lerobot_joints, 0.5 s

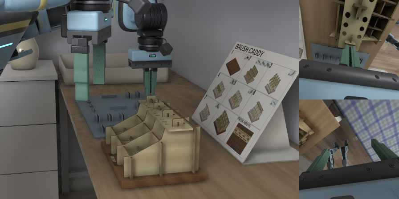R joints 146 54 -89 107 -70 105 -124, 462 -276 1042, 0 1 -100, 1 -100 -1, 110. L joints 141 45 -106 106 102 -85 -9, 505 222 915, 0 2 -100, -93 -37 -1, 3. Torso joints 339. Base. Camera 637 -994 1200, -10 96 -24, 99 11 2
{"right_j1.pos": 145.6, "right_j2.pos": 54.3, "right_j3.pos": -88.9, "right_j4.pos": 107.5, "right_j5.pos": -69.7, "right_j6.pos": 105.0, "right_j7.pos": -124.5, "right_grip.pos": 100, "left_j1.pos": 140.7, "left_j2.pos": 44.7, "left_j3.pos": -105.7, "left_j4.pos": 106.0, "left_j5.pos": 101.8, "left_j6.pos": -85.2, "left_j7.pos": -9.2, "left_grip.pos": 2, "t1.pos": 339.2, "forward.pos": 0.0, "left.pos": 0.0, "turn_left.pos": 0.0}

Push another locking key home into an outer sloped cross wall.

{"right_j1.pos": 145.6, "right_j2.pos": 54.3, "right_j3.pos": -88.9, "right_j4.pos": 107.4, "right_j5.pos": -69.7, "right_j6.pos": 104.9, "right_j7.pos": -124.5, "right_grip.pos": 100, "left_j1.pos": 140.8, "left_j2.pos": 44.5, "left_j3.pos": -105.8, "left_j4.pos": 106.2, "left_j5.pos": 101.5, "left_j6.pos": -85.2, "left_j7.pos": -8.9, "left_grip.pos": 14, "t1.pos": 339.2, "forward.pos": -0.2, "left.pos": -0.2, "turn_left.pos": 0.0}
